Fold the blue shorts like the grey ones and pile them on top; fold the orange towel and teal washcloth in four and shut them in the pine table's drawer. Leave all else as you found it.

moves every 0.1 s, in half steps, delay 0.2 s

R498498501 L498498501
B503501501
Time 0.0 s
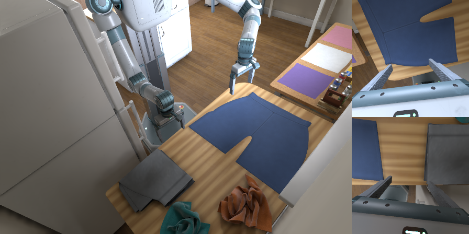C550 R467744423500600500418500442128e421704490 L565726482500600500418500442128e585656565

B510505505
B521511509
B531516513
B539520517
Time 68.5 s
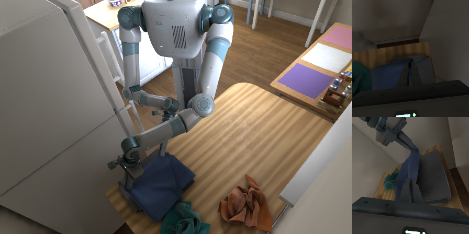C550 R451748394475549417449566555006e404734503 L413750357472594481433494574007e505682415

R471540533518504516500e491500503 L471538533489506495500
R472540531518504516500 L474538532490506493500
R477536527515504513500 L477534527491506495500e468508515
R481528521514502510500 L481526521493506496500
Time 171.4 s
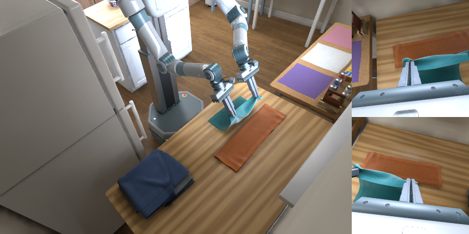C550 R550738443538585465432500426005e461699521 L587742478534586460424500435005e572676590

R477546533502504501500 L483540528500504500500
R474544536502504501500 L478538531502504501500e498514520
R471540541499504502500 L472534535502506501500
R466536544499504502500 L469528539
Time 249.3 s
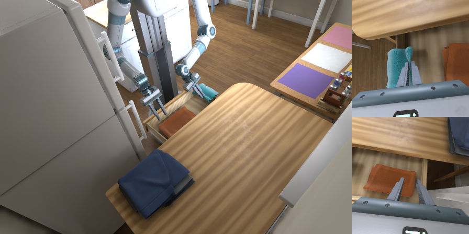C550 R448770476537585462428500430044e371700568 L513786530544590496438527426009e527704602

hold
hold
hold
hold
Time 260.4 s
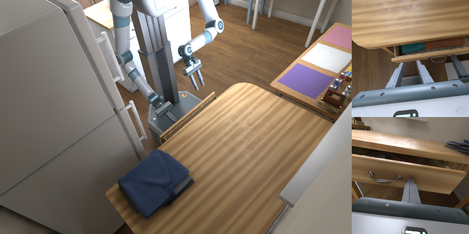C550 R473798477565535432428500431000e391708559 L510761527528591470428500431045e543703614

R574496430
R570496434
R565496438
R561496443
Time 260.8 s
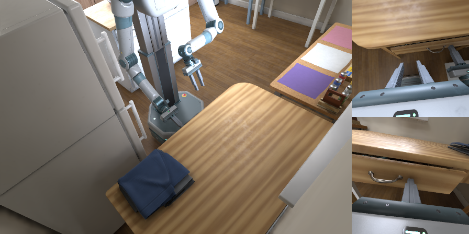C550 R482798467565534432428500431000e399711551 L510761527528591470428500431045e543703614

R555496450
R549496454
R543496461
R540496466
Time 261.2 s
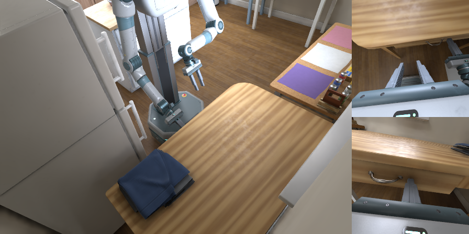C550 R489798460565534432428500431000e405711546 L510761527528591470428500431045e543703614

R533496473
R528496477
hold
R518496489
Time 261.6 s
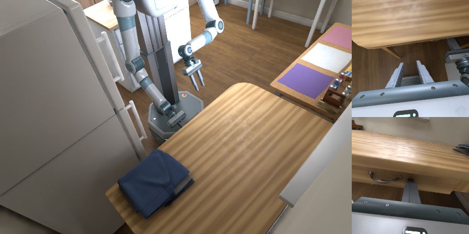C550 R493798456565534432428500431000e409711542 L510762527528591470428500431045e543703614

hold
hold
hold
R519496487
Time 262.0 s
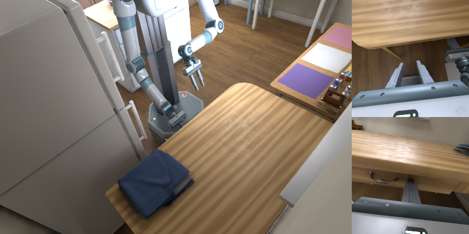C550 R493798455565534432428500431000e410711541 L510761527528591470428500431045e543703614

R521496486
R524496484
R524496482
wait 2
R512496493 L502500499500500500509
R500494506 L502500499500500500517
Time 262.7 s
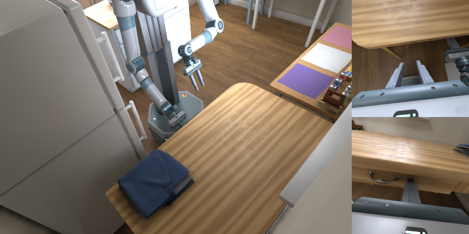C550 R493798455565534432427500431000e410711541 L510761527528591470428500431045e543703614

R479490527
R458488550500498500510 L501498502500500500508
R437486569500498500509
R429482575500498500530 L496496505500500500508
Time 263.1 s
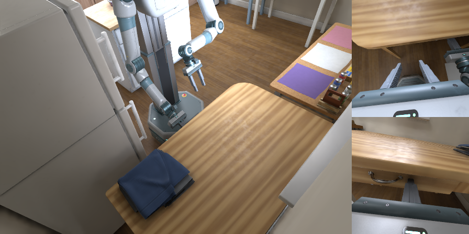C550 R493797456565534432428500431000e407711544 L511762526528591471428500430070e543703614

R430476573501500502500 L497498503
R430474571505500504535 L499500502500500500508
R435470570506500506500
R435464568506500506522 L502500501500500500508
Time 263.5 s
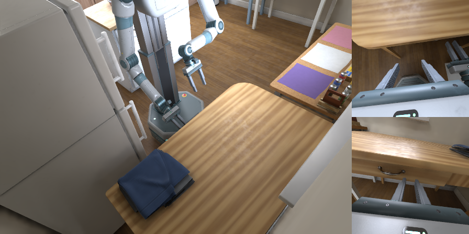C550 R483795467565535433428500430030e397710553 L510761527528591471428500430078e543703614

R438460567506500506500 L499498502
R438456565506500508522 L499498502500500500508
R439450563508500509500
R442448560510500509511 L499498502500500500508
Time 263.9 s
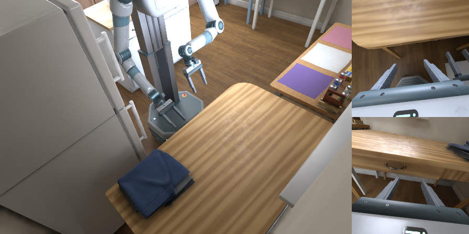C550 R472790478563541434428500431077e384706567 L510762527528591471428500431094e543703614

R451450550508500509500
R463458539506500506500
R478474525
hold
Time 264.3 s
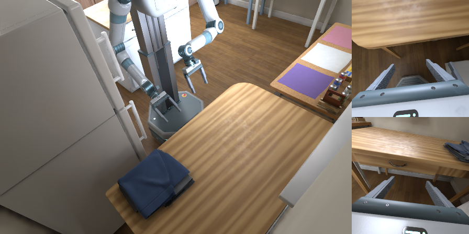C550 R462781489561548437428500431110e373698582 L510761527528591471428500431110e543703614

hold
R499496502
hold
hold
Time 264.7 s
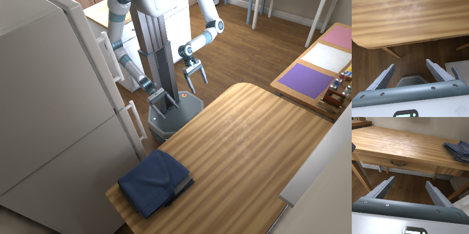C550 R460779491560549437428500430110e372696583 L510761527528591471428500431110e543703614

hold
hold
hold
hold
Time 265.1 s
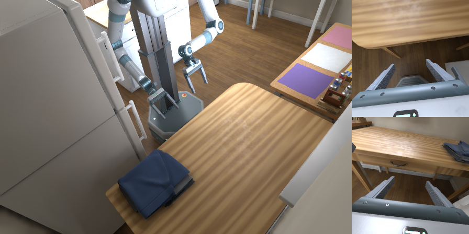C550 R460779491560549437428500430110e372696583 L510761527528591471428500431110e543703614

hold
hold
hold
hold
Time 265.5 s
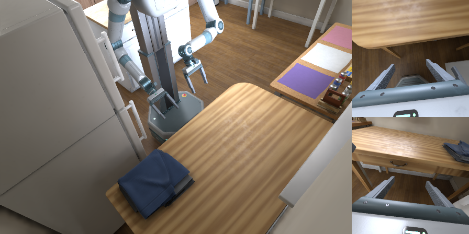C550 R460779491560549437428500431110e372696583 L510761527528591471428500431110e543703614

done
